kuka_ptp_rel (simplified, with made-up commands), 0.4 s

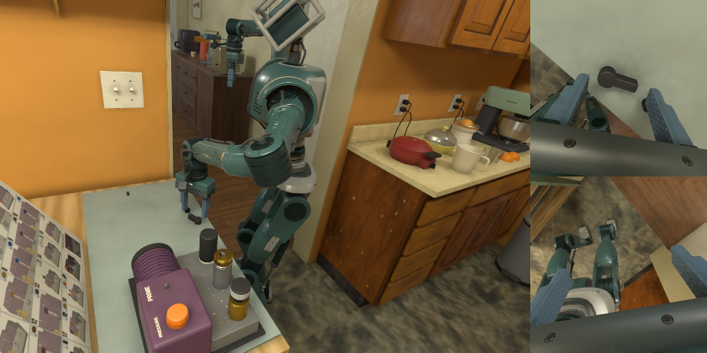R joints 0 123 35 136 -44 86 -125, 252 -244 346, 0 0 -100, 0 -100 0, 110. L joints 64 82 -90 132 69 -74 119, 294 313 52, 0 0 -100, 91 -42 0, 64. Torso joints 463. Base. Camera 157 1067 604, -8 -88 -47, -99 1 13

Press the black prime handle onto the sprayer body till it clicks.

R: PTP_REL {A1 0.05, A2 -0.05, A3 -0.02, A4 0.07, A5 -0.02, A6 -0.01, A7 0.04}
L: PTP_REL {A1 1.48, A2 -1.87, A3 -6.60, A4 -2.36, A5 -3.37, A6 3.93, A7 0.68}
